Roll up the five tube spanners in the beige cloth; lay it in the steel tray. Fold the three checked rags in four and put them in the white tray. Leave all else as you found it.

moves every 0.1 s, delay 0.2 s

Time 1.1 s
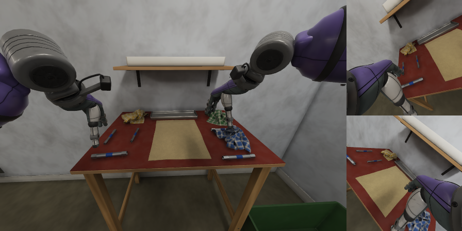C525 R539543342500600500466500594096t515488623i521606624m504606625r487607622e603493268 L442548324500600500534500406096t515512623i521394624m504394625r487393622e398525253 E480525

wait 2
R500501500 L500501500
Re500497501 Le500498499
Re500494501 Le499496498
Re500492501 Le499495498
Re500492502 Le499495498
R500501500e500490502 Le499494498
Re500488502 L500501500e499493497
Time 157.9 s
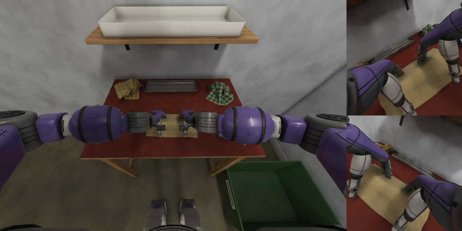C554 R512629327482598498485500599096t515490624i521604625m504605625r487605621e594563281 L485629327518598497485500401096t515511623i521396624m504395625r487395621e403560282 E500554

R500503510499500500500m500499500 L500503510499500500500
R500504510499500500500 L500504510499500500500
R500505509499500500500 L500505510499500500500
R500505509499500500500 L500505509499500500500
R500505509499500500500 L500505508499500500500
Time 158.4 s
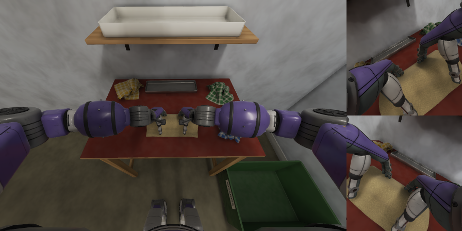C554 R512630332482598495485502599096t515490624i521604625m504604625r487605622e592561284 L485630332518598495485498401096t515511623i521396624m504396625r488395621e405560285 E500554

R500506508499500500500 L500506508498500500500
R500506507499500500500 L500507507
R500505505 L500505505
R500503503 L500504502
hold
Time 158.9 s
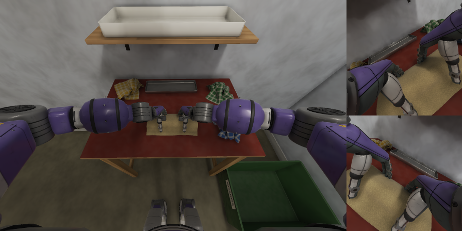C554 R512633337482598493485504599096t515490624i521604625m504604625r487605622e590562285 L485633337518598493485495401096t515511623i521396624m504396625r488395621e407560286 E500554

hold
hold
L499490500501500500500
L498480500502501500500e493489501
L494473501504502501500e489485500
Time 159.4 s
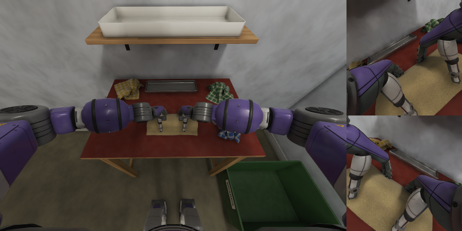C554 R512634337482598493485504599096t515490624i521604625m504604625r487605622e589562285 L485634337518598493485495401096t515511623i521396624m504396625r488395621e408560286 E500554

L487472502506503503500e485484497
L472480505508505506500e479484491
R500500500 L461492507508507508500e477485486
L456499509508509508500e477486482
L456501510508510507500e477487480
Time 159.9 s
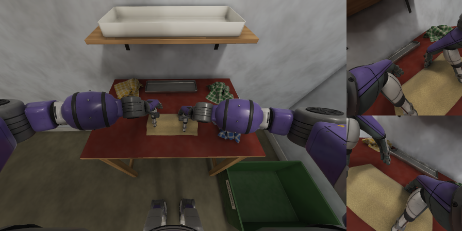C554 R512634337482598493485504599096t515490624i521604625m504604625r487605622e589562285 L479622338513599501481503402096t515511623i521396624m504396625r488395621e401553285 E500554

L459504511508511503500e479489480
L461507513507513499500
L463508514507515497500
L463509514507515497500
L465509514507515496500
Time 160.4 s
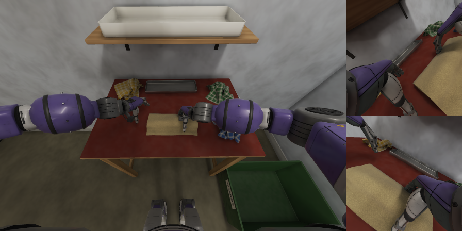C554 R512634337482598493485504599096t515490624i521604625m504604625r487605622e589562285 L455624346508599514460516410096t515511623i521396624m504396625r488395621e390547275 E500554

L465508514506515496500
L471506512505512497500
L480503509504509498500
L490503504
hold
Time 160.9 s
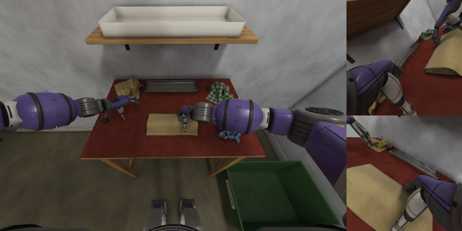C554 R512634337482598493485504599096t515490624i521604625m504604625r487605622e589562285 L438628352517596522440528425096t515511623i521396624m504396625r488395621e388541274 E500554

L501500500500500500500
hold
L501500500
L505499498499498500500
L510498496498496501500
L516496493497493501500
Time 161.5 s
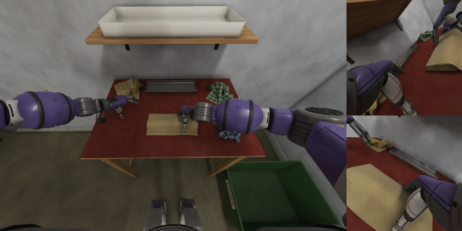C554 R512634337482598493485504599096t515490624i521604625m504604625r487605622e589562285 L437628353519596522438529427096t515511623i521396624m504396625r488395621e389541276 E500554

L521495492496491502500
L523494490496490502500
L523493491496490503500
L523494491496490503500
L524494491496490502500
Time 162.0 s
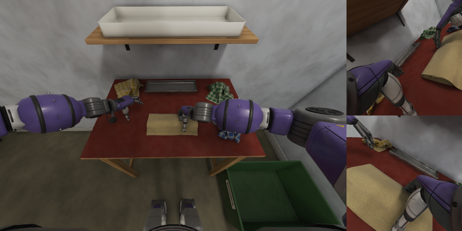C554 R512634337482598493485504599096t515490624i521604625m504604625r487605622e589562285 L446626349513597519449523417096t515511623i521396624m504396625r488395621e387544272 E500554

L524495491495490502500e507505508
L523494491495491502500
L523494492496491502500
L524496490497491501500
R500499499502500500500 L526498491499492499500
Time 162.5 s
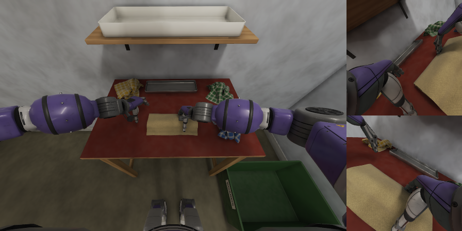C554 R512634337482598493485504599096t515490624i521604625m504604625r487605622e589562285 L458622344506599512464514408096t515511623i521396624m504396625r488395621e390548274 E500554

R500497498504500500500 L527502491502494497500
R500496498507500500500 L527504491503495495500
R500495497509500500500 L528506490504496494500
R500494497510500500500 L529506490504496493500e513519502
R500494497510500500500 L529506490504496493500e514519502
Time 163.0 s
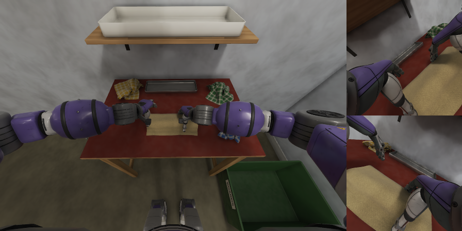C554 R512633337482598498485499599096t515490624i521604625m504604625r487605622e590563284 L470622340508599513475515404096t515511623i521396624m504396625r488395621e396556278 E500554

R500495497511500500500 L525509492504496494500e514520500
R500497496510500500500 L519513494503497496500
R500500496508500500500 L511515497502498498500
R500502497506500500500 L504515499
R500505498 L500512500
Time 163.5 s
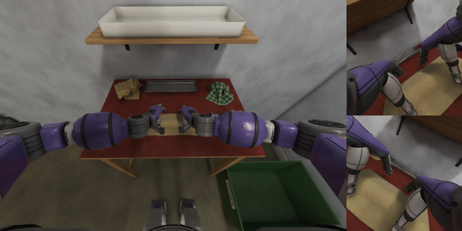C554 R512630336483597516485481597096t515490624i521604625m504604625r487605622e593567279 L484627336517596521484523404096t515511623i521396624m504396625r488395621e403566278 E500554

R500505500e499501500 L500507500
R500505500e499500501 L500504500
R500504500e499500501 L500504500
R500505500 L500505499
R500504500 L500504500
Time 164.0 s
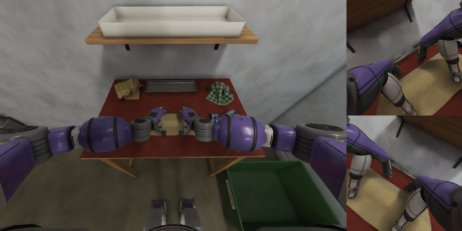C554 R512632335483596522485476596096t515490624i521604625m504604625r487605622e592569277 L485632335517596522485524404096t515511623i521396624m504396625r488395621e405569277 E500554

R500503500
L500501500
Rt501499500
Lt500499500
hold
R500500499501500500500 L499500499501500500500
R500500498502500500500 L500500499502500500500
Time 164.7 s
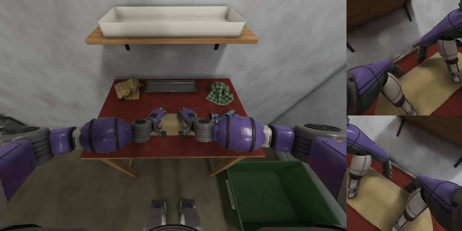C554 R512633335483596521485476596096t515490624i521604625m504604625r487605622e592569278 L485633335517596521485524404096t515511623i521396624m504396625r488395621e405570277 E500554

R500500497504500501500 L500500498503500500500
R500500496504500501500 L500499496504500500500
R500499496504500500500 L500499496504500500500
R500500496504501500500 L500500496505500500500
R500500494504500500500 L500500494
